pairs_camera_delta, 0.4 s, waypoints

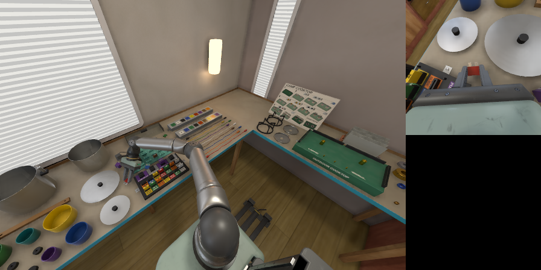R -446 261 798, -23 97 1, -92 -22 33, 27. Base. Camera 773, 0 -73 -68

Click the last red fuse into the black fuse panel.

position x=+55 y=-44 z=-24 rotation rx=-2.1 ry=+35.3 rz=-9.1 grip=-27
